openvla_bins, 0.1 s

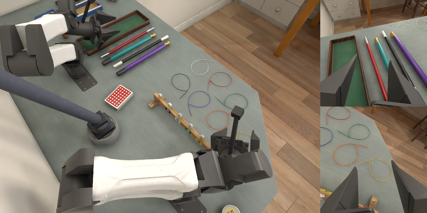R 230 74 579, 53 -20 83, 85 4 -53, 70. L -184 -338 818, 82 -11 57, 31 91 -28, 66. Camera 647, 0 -51 -86

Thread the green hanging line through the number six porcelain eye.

128 127 130 124 125 127 100 130 130 128 128 126 132 95
